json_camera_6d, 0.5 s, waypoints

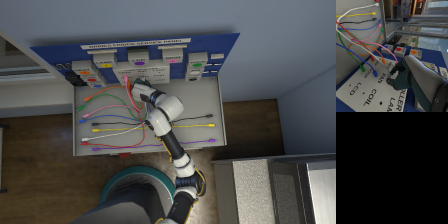R -98 -116 1085, -3 -65 76, -99 14 7, 1, tips 17 36 124, 16 59 125, 7 45 62, -10 43 55, -22 42 50. Base. Camera 1270, 0 -18 -98
{"arm": {"position": [-0.098, -0.116, 1.085], "rotation": [0.153, 0.745, 0.650, -0.988, 0.138, 0.075], "gripper": 0.001, "thumb": [0.017, 0.036, 0.124], "index": [0.016, 0.059, 0.125], "middle": [0.007, 0.045, 0.062], "ring": [-0.010, 0.043, 0.055], "little": [-0.022, 0.042, 0.050]}, "base": [0.000, 0.000, 0.000]}

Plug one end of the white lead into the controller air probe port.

{"arm": {"position": [-0.099, -0.126, 1.087], "rotation": [0.156, 0.743, 0.651, -0.987, 0.142, 0.074], "gripper": 0.000, "thumb": [0.016, 0.048, 0.120], "index": [0.017, 0.049, 0.122], "middle": [0.007, 0.045, 0.063], "ring": [-0.010, 0.043, 0.055], "little": [-0.022, 0.042, 0.050]}, "base": [0.000, 0.000, 0.000]}
